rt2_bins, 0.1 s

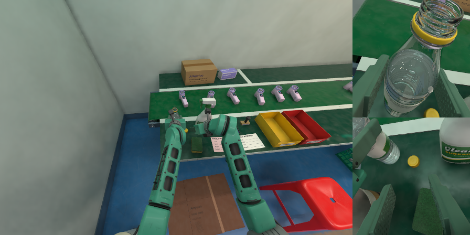R 571 -303 132, 60 8 -80, -8 -98 -16, 47. L 709 -238 123, 80 -37 -47, -42 -91 0, 61. Base. Head -26 50. Camera 269 -34 697, 58 -28 -77, -44 -90 0

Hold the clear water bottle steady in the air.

0 130 129 127 128 132 128 139 128 128 130 128 128 128 122 128 128 128 128 128
